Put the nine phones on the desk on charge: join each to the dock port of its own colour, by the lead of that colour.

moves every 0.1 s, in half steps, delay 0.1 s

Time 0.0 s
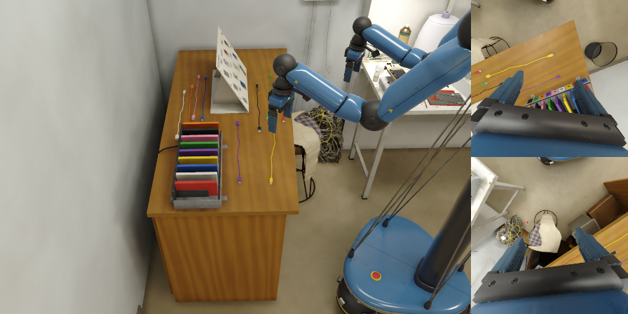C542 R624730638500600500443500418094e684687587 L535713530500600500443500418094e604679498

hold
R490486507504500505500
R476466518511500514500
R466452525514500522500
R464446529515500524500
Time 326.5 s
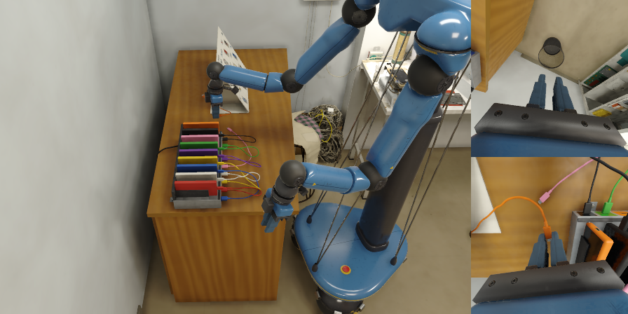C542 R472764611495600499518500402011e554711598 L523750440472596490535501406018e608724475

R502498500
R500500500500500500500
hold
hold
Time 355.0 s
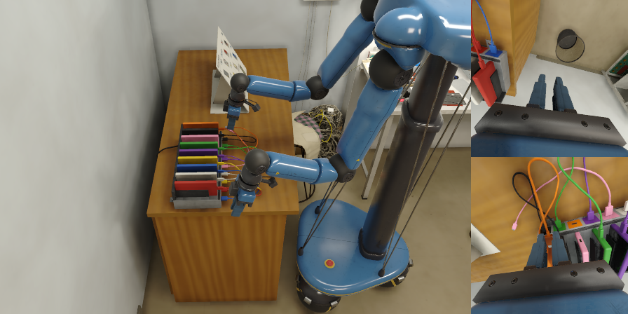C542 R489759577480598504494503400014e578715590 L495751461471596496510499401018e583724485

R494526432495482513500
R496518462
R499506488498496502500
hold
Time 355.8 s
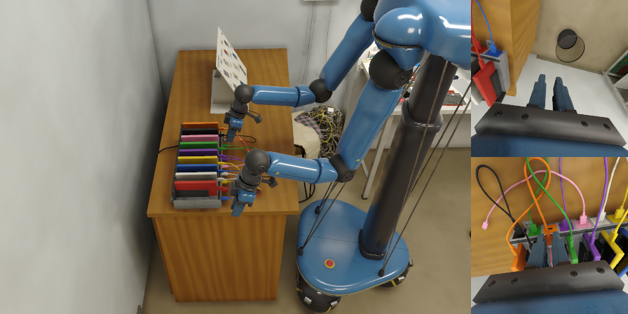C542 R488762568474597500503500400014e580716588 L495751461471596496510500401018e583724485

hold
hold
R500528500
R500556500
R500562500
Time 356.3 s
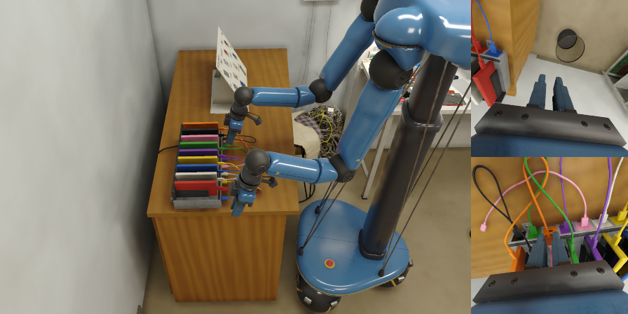C542 R488769568474597500503500400014e580716588 L495751461471596496510500401018e584724485

R500552500
R500540500498500502500
R498530500
R496520501
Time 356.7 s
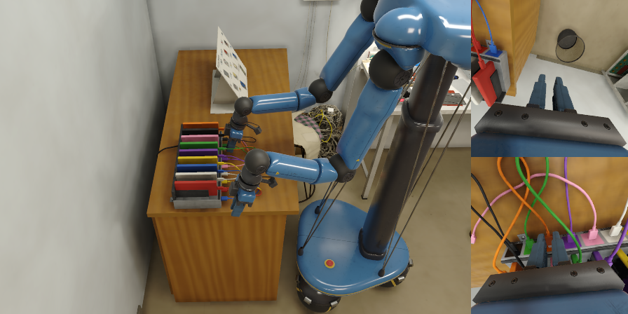C542 R488779568473596499503500400014e581716588 L495751461471596496510499401018e583724485

R494512499
R492506500
R492502500
R492498500
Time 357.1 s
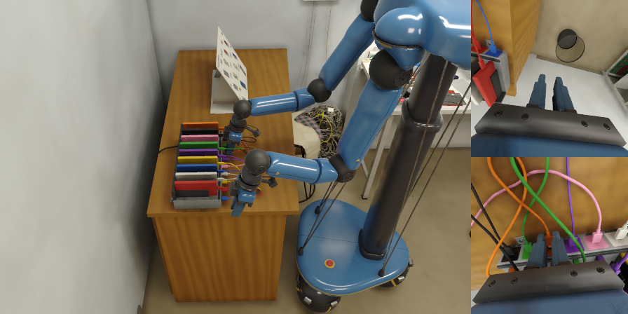C542 R486780568473596499503500400014e579715587 L495751461471596496510500401018e584724485

R494498499
R490500500
R486500501
R484500499499500504500
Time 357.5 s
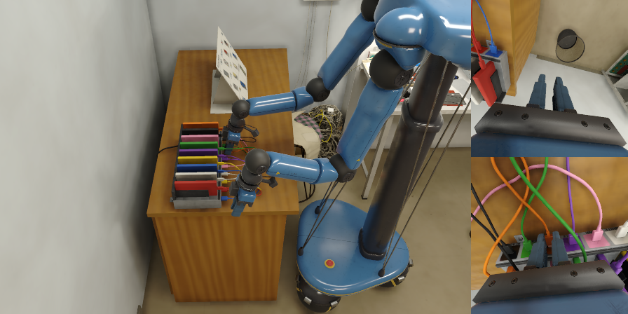C542 R485780568474597499503500400014e577714587 L496751461470595496510500401018e584724485

R482500500
R480500500
R477500499501502506500
R481500498
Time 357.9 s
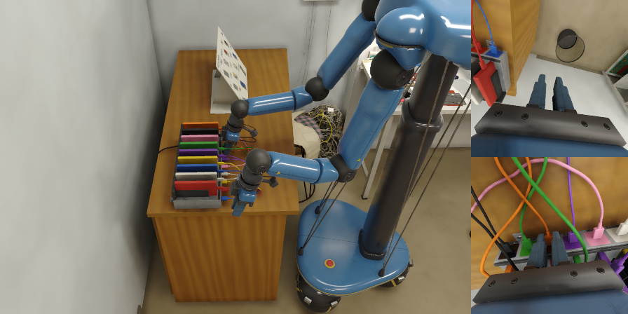C542 R483780568473596499502500400014e576713587 L496751461470595496510500401018e584724485

R482500500
hold
R484500499
R490500500498500502500
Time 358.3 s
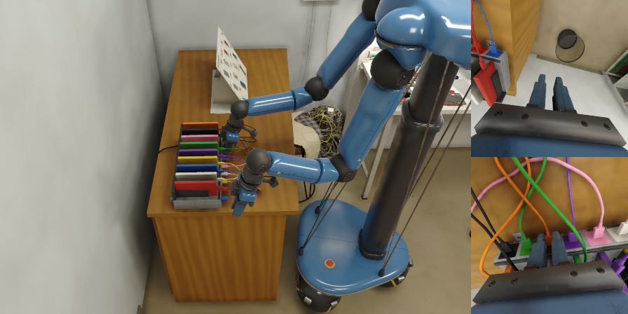C542 R483780568473596500502500400014e576713587 L496750461470595496510500401018e584724485

R498500498498500500500
R502500500500500500500
R504500499
hold
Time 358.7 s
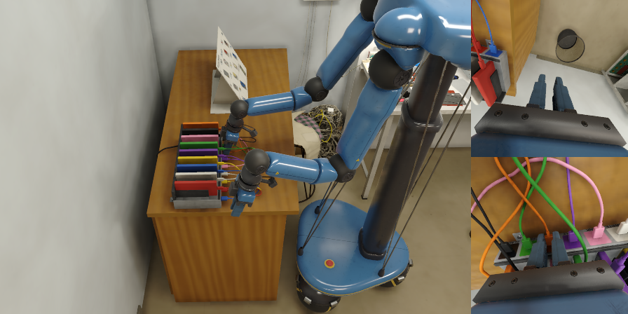C542 R483780568473596499502500400014e576714587 L495751461471596496510499401018e583724485

hold
R504500499500498498512
hold
hold
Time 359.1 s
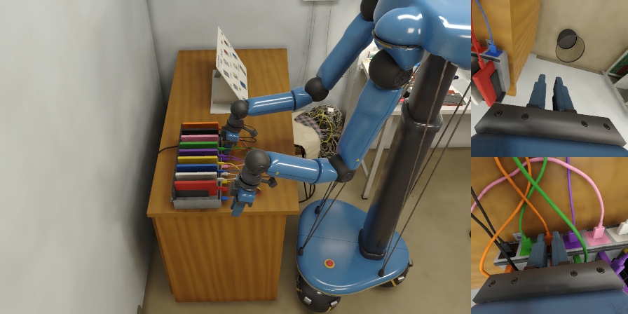C542 R483780568473596499503500400014e576714587 L495751461471596496510499401018e583724485

hold
R502498500
hold
R500478500500502500500
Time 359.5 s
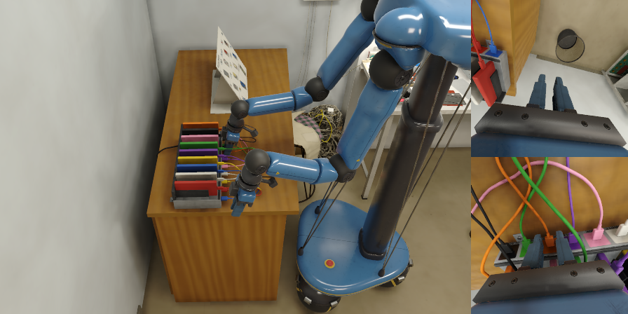C542 R484780568474596499503500400026e577714587 L495751461471596496510500401018e584724485

R502444502
R507416503500502500494
R512402508500504500500
R511414524499512496500
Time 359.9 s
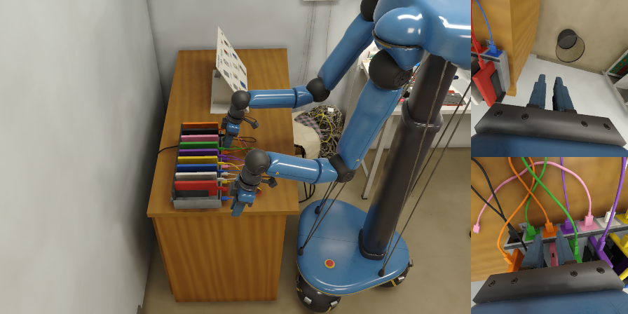C542 R485764568473596499501500400026e579715588 L495751461471596496510500401018e583724485

R506446550499524488500
R500476569499532484500
R498494576498534482500
R500504576499534484500
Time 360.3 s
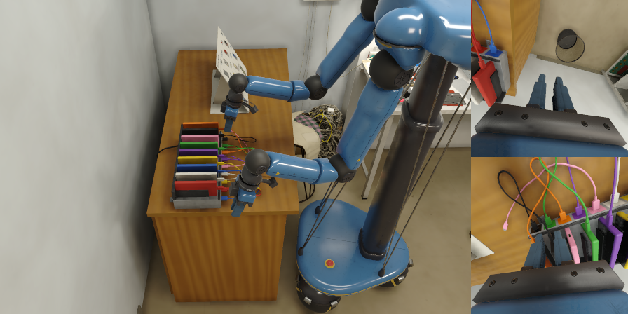C542 R486756582484599503479499402020e574713591 L495751461471596496510500401018e584724485

R502506575499534488500
R502508575498536490500
R500512576498536492500
R496518577499538494500
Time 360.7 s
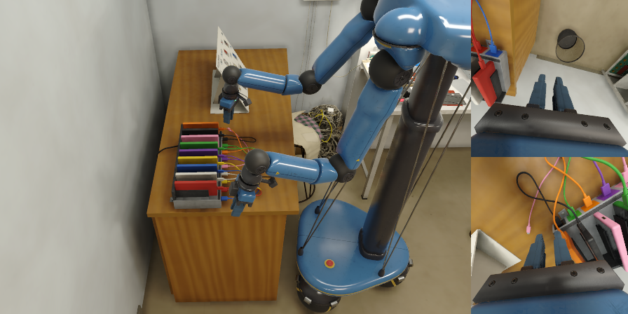C542 R486759598493600504454501411020e570710597 L495751461471596496510500401018e584724485

R493528575499538496500
R491534571498536500500
R492534567498534502500
R496526548500524502500
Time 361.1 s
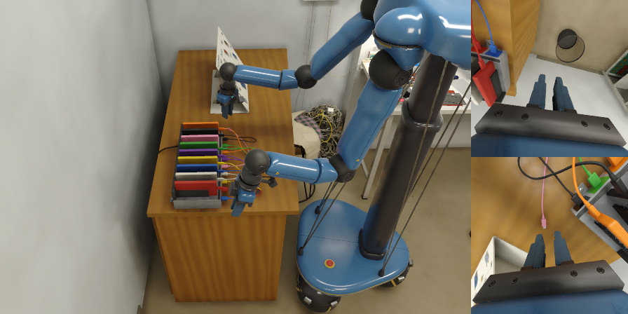C542 R484766614495600504431500428020e567708604 L495751461471596496510500401018e584724485

R498512521500512502500
R499500504
hold
hold
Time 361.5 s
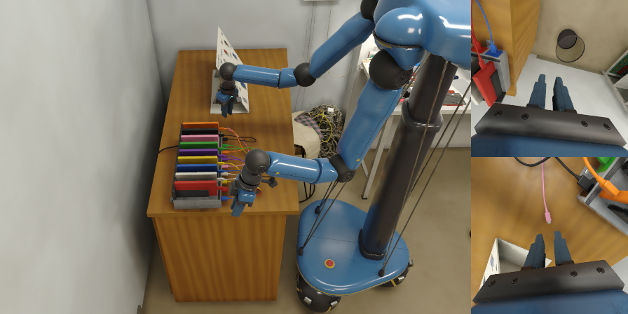C542 R484767617495600505427499431020e566708605 L495751461471596496510500401018e584724485

R500530500
R500560500502498498500
R500566498
R500556498
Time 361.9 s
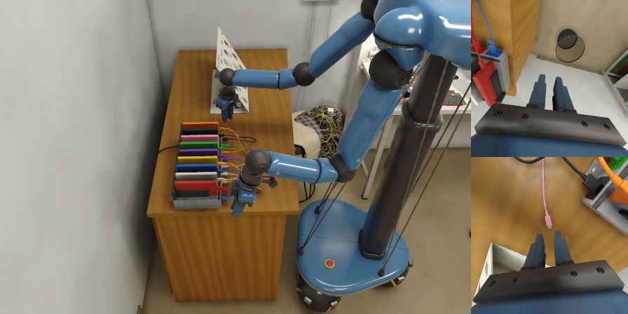C542 R484777617496600505428501431020e564706605 L495751461471596496510499401018e584724485

R502546500
R500534500
R500526500
R500518500
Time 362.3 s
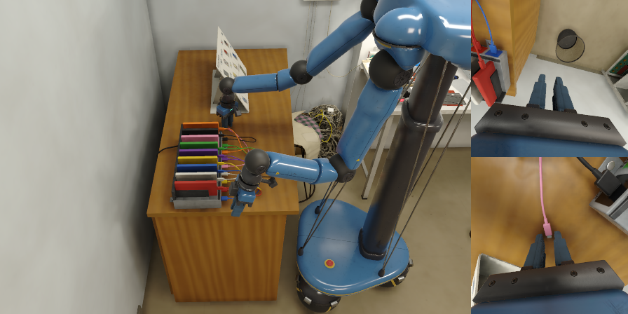C542 R484786617496600505428501431020e562704605 L495751461471596496510500401018e583724485

R500508500
hold
hold
hold
R500500500500498500479
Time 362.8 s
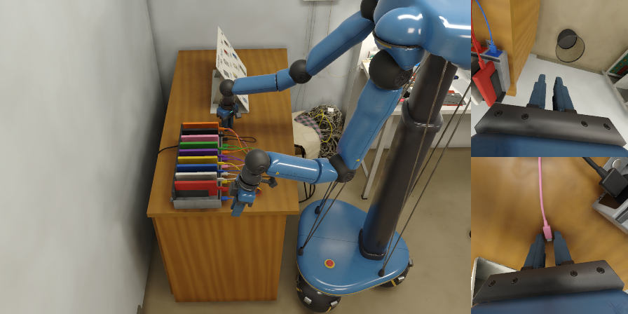C542 R484787617496600505428501431020e562704605 L495751461471596496510500401018e584724485

hold
hold
hold
hold
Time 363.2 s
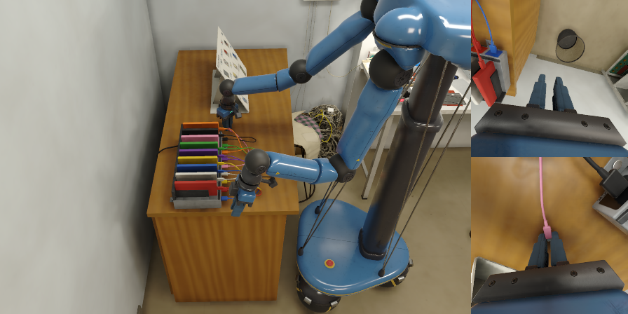C542 R484787617496600505429501430011e562704605 L495751461471596496510500401018e584724485

hold
R502494498
R504486497
R505474495
R509466492
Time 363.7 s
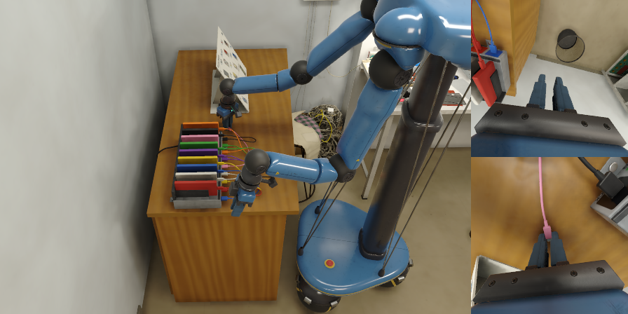C542 R484784616496600505429501430011e564706604 L495751461471596496510499401018e583724485

R509470492
R504484497
R500496500
hold
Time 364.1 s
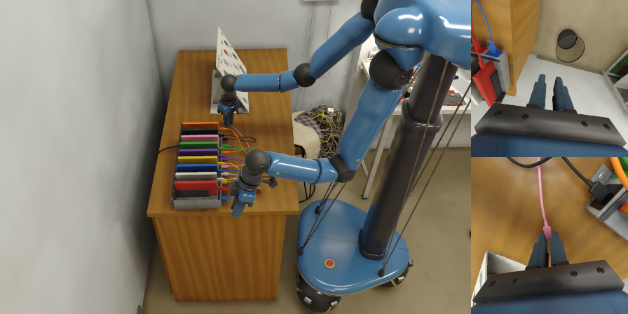C542 R485780615496600505429501430011e566707604 L495751461471596496510500401018e584724485

hold
R531500502499496496500 L509504535510506498500
R564502501498490490500 L518508574520510496500
R585504498496486489500 L525508597528514496500
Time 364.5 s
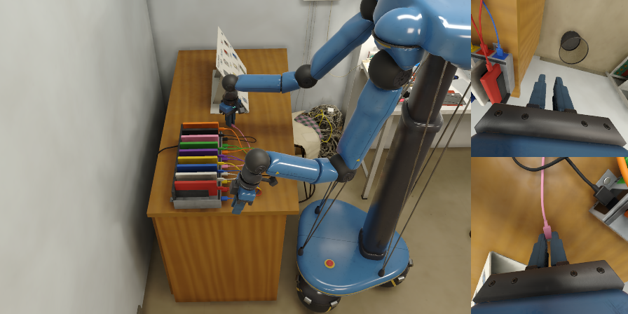C542 R492780615499600505431503427011e571711604 L497752469472596504507507400018e585724487

R595502494494486489500 L529506606532516495500
R596502482492486489500 L532508612531516493500
R595500468488486490500 L532506612531516493500
R592498452484486491500 L534506611534518495500
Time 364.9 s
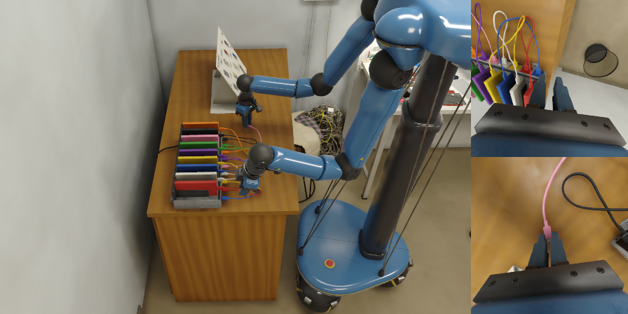C542 R512781612505600498440502420011e588720602 L504754493478593529496529404018e590725489

R589496438482486494500 L534504611536518495500
R580492426479488498500 L538500611536518495500
R573486419476490501500 L540498610534516495500
R556476417475492507500 L541496608534516495500
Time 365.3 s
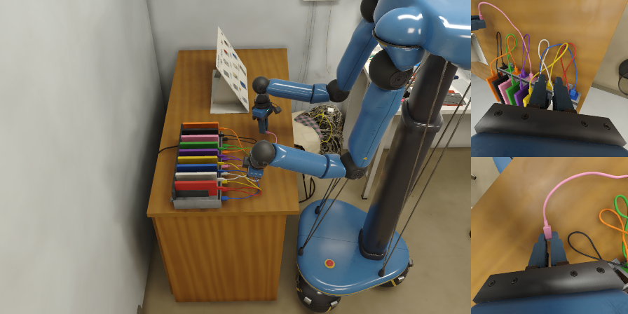C542 R530779596508598484447491415011e605725599 L511754517487583554486552416018e596726491

R538466418474492514500 L541494608536516495500
R514458421474494520500 L543494605536516495500
R493450428474498524500 L544492601536516495500
R473444438478500529500 L543490595534514495500
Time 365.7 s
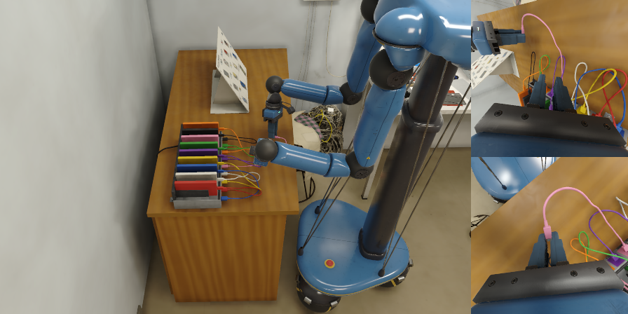C542 R534770580495594467454468417011e616726598 L521753540498567574479572434018e601726492

R461442449480502531500 L539488586532512497500
R453446463486504530500 L536490572528510496500
R456454475490506529500 L529492559522506497500
R472472485494504518500 L515494534512504499500
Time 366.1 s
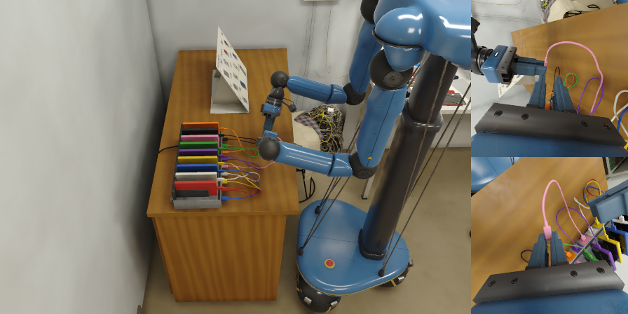C542 R525758571473586457461450423011e618726598 L529751556506551586477584451018e604726492

R491490496
L500498500502500500500
hold
L501502504
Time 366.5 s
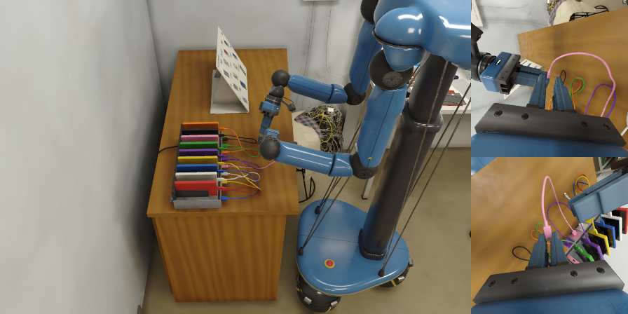C542 R523757570471585457462448423011e618726598 L529751558506549587476585453018e604726491

L503512522
L504522540498498500500
L503522542
L503518534
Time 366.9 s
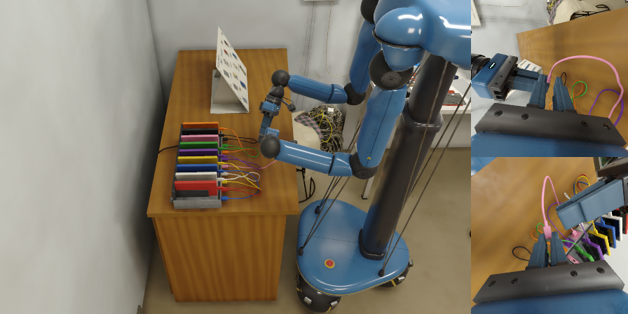C542 R523757570471585457462448423011e618726598 L530754565506550586477585453018e603726492

L501516524
L502510518
L502504510
hold
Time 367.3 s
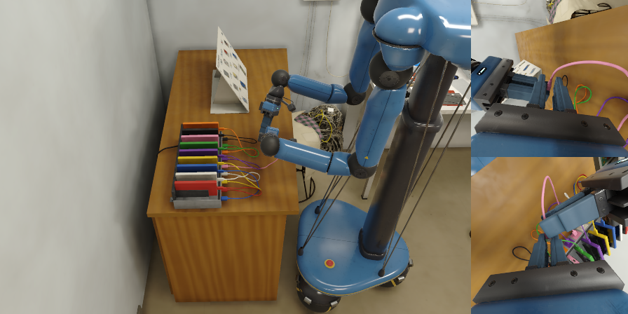C542 R523757570471585457462448423011e618726598 L530757569506550586477585452018e603726492

L500500500
L500500500500500500482
hold
hold
hold
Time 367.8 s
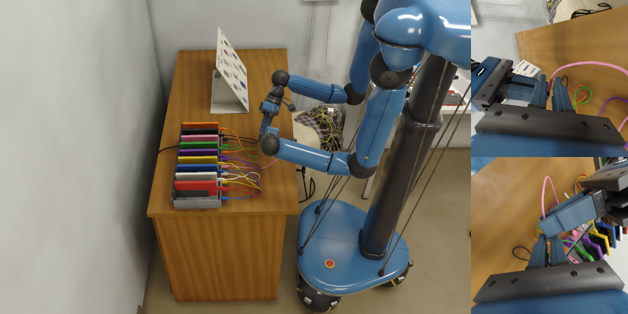C542 R523757571471585457462448423011e618726598 L530757569506550586477585452006e603726492

L500498500
hold
hold
hold
R500500500500500500512
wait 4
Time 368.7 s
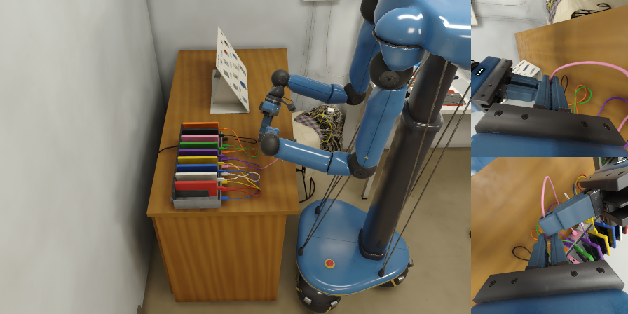C542 R523757571471585457462448423022e618726598 L530757569506550586477585452006e602726492

hold
R506486507
R514462519
R515452542504500501500 L490498500494498501500
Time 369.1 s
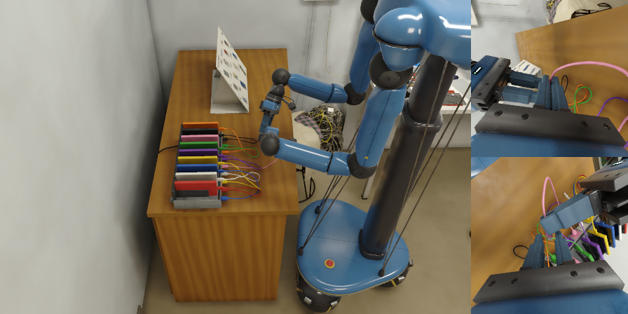C542 R525753572471585457462448423023e618726598 L530757569506550586477585453006e602726492

R512462567510500500500 L473498499484496501500
R506480585516502499500 L459496498476496503500
R499498594518502498500 L449496501470494504500
R496508597520500498500 L445496499466490505500
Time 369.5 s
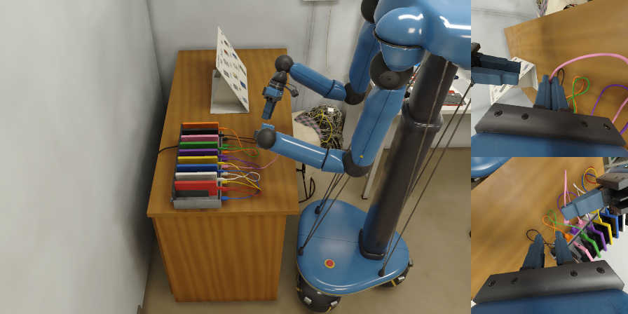C542 R527748590471589466461456419023e617726599 L522756569501563577477575439006e595726495

R496508597520500498500 L447494499466488505500
R498506597520502498500 L449492499468488505500
R500506596520502498500 L451494498469488507500
R501506594520502500500 L453494498469488507500
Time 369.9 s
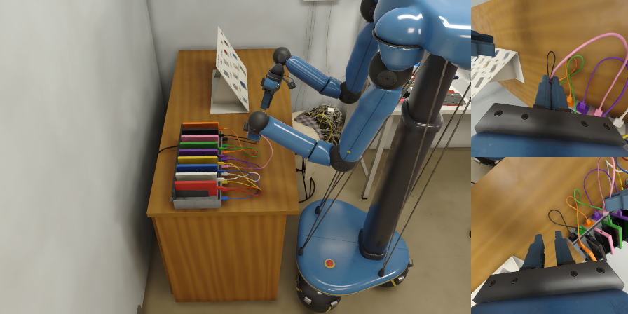C542 R526750611472594479460469414023e613726601 L510755568492580559481557420006e586724500

R501506594520502500500 L453494498469486507500
R501504594520502498500 L453494500469486509500
R503502593520502498500 L457494499469486509500
R505502593518500498500 L457494499470484511500
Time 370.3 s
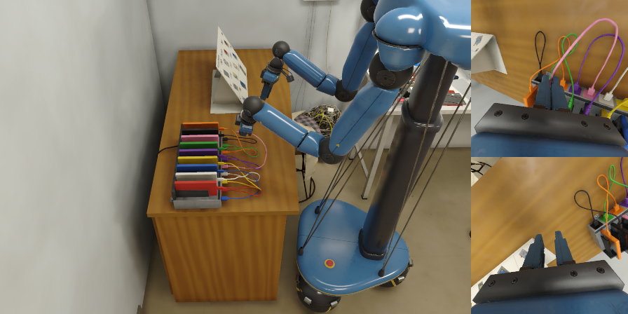C542 R527751631473596492459481411023e609725604 L500754568482591537487536407006e577721507

R505502593518500500500 L459494498470484511500
R505502593518502500500 L461494500470486511500
R507500591518502498500 L463494500472486512500
R506498587518500498500 L465492499474486512500
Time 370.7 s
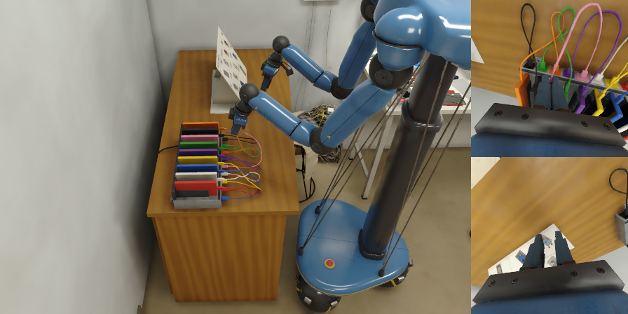C542 R528751651473596505458493409023e606724608 L491753568472595514496513401006e571717515

R508498576516500501500 L469492498476488511500
R505498552513502501500 L479494498484492510500
R503500524 L492498500493496506500
R501498504502500500500
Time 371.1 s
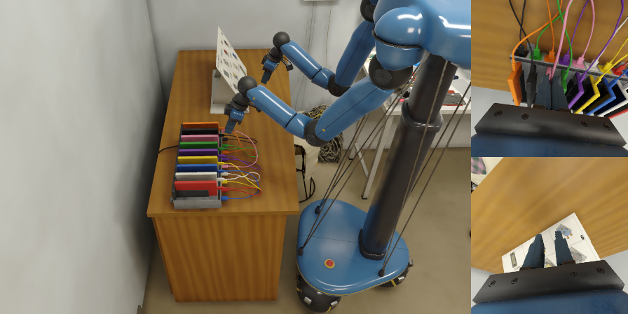C542 R529751663473595513458500409023e604724610 L486752568465594499503500400006e568714520

hold
L502498498
hold
L500500500
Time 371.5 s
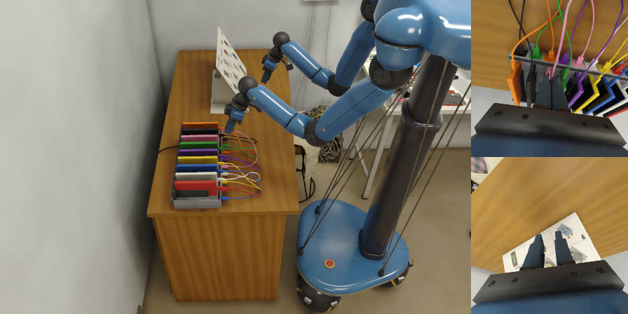C542 R529751663473595513458501409023e604724610 L486752568465594500503501400006e568714519

hold
L500514500
L500538500500500498500
L502552500
L502550500
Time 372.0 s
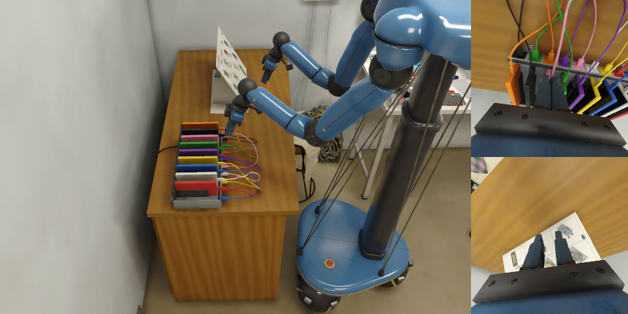C542 R529751663473595513458501409023e604724610 L486757568466594499503500400006e568715519

L500540502
L498530502
L498520500
L496514499
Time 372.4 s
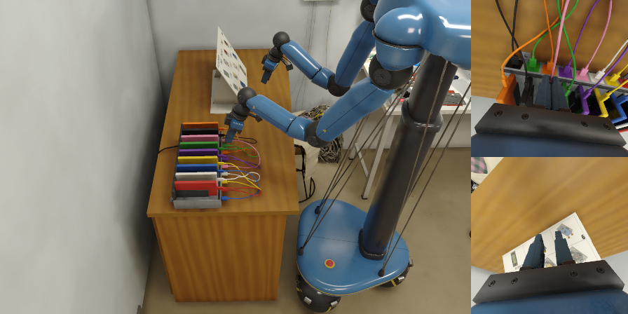C542 R529751663473595513458501409023e604724610 L486766568466594499503500400006e569715519

R500500500 L494508499
L492502500
L492500500
L492500500
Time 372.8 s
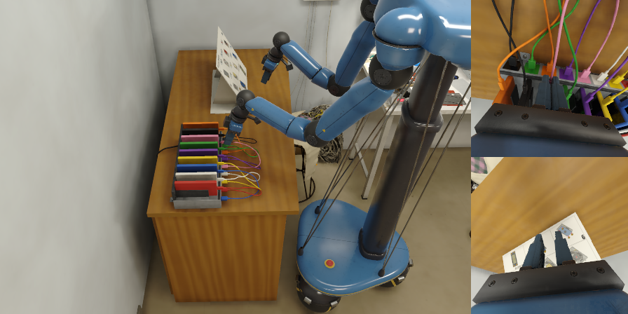C542 R529751663473595513458501409023e604724610 L485768568466594499503500400006e568714519

L492498500498500502500
L492498500
L488498501
L484498499501500504500
